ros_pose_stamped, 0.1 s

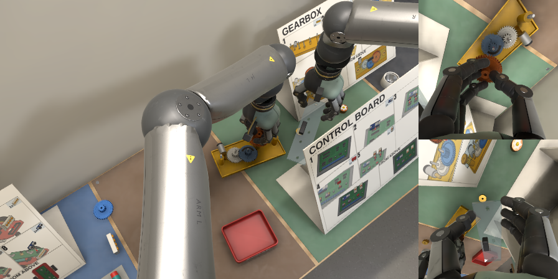R 598 -196 137, -3 -3 -100, -62 -78 4, 42, tips 0 -31 144, 23 29 146, 0 30 147, -23 30 147. L 584 -33 99, 0 0 -100, 70 71 0, 11, tips 0 10 145, 23 -7 145, 0 -19 147, -23 -6 145. Base. Camera 157 172 961, 45 -7 -89, -25 -97 -5
right_pose: {position: {x: 0.5981, y: -0.1956, z: 0.1371}, orientation: {x: 0.944, y: -0.328, z: -0.008, w: 0.017}}
right_gripper: {position: 0.0424}
right_thumb: {thumb_x: 0.0000, thumb_y: -0.0306, thumb_z: 0.1444}
right_index: {index_x: 0.0230, index_y: 0.0293, index_z: 0.1464}
right_middle: {middle_x: 0.0000, middle_y: 0.0295, middle_z: 0.1466}
right_ring: {ring_x: -0.0230, ring_y: 0.0297, ring_z: 0.1466}
left_pose: {position: {x: 0.5845, y: -0.0325, z: 0.0986}, orientation: {x: -0.381, y: -0.925, z: 0.000, w: 0.002}}
left_gripper: {position: 0.0114}
left_thumb: {thumb_x: 0.0000, thumb_y: 0.0103, thumb_z: 0.1446}
left_index: {index_x: 0.0230, index_y: -0.0067, index_z: 0.1447}
left_middle: {middle_x: 0.0000, middle_y: -0.0189, middle_z: 0.1473}
left_ring: {ring_x: -0.0230, ring_y: -0.0059, ring_z: 0.1448}
base: {forward: 0.0000, left: 0.0000, turn_left: 0.000}

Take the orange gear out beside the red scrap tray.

right_pose: {position: {x: 0.5980, y: -0.1954, z: 0.1375}, orientation: {x: 0.944, y: -0.328, z: -0.009, w: 0.016}}
right_gripper: {position: 0.0276}
right_thumb: {thumb_x: 0.0000, thumb_y: -0.0095, thumb_z: 0.1384}
right_index: {index_x: 0.0230, index_y: 0.0180, index_z: 0.1442}
right_middle: {middle_x: 0.0000, middle_y: 0.0171, middle_z: 0.1442}
right_ring: {ring_x: -0.0230, ring_y: 0.0174, ring_z: 0.1443}
left_pose: {position: {x: 0.5686, y: -0.0232, z: 0.0987}, orientation: {x: -0.381, y: -0.925, z: 0.004, w: 0.001}}
left_gripper: {position: 0.0000}
left_thumb: {thumb_x: 0.0000, thumb_y: 0.0047, thumb_z: 0.1422}
left_index: {index_x: 0.0230, index_y: -0.0068, index_z: 0.1447}
left_middle: {middle_x: 0.0000, middle_y: -0.0076, middle_z: 0.1433}
left_ring: {ring_x: -0.0230, ring_y: -0.0060, ring_z: 0.1449}
base: {forward: 0.0000, left: 0.0001, turn_left: 0.000}
